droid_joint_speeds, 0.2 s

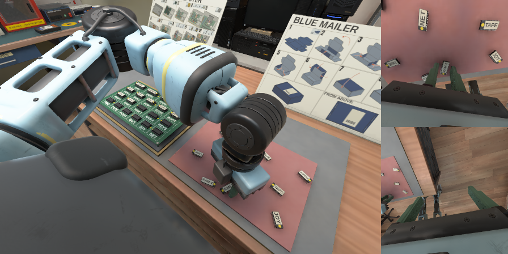R joints 151 57 -86 102 -65 115 -128, 436 -317 283, 0 0 -100, 0 -100 0, 110. L joints 131 30 -101 126 95 -80 71, 376 86 33, 0 0 -100, -39 -92 0, 28. Torso joints 368. Base. Head 39 46. Camera 190 51 410, 53 44 -73, 63 -77 0

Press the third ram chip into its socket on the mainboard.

[0.00, 0.00, 0.00, 0.00, 0.00, 0.00, 0.00, 0.00, -0.02, 0.00, -0.01, 0.00, -0.02, 0.01, 0.00, 0.92, 0.000, 0.000, 0.000, 0.00, 0.00, 0.00]
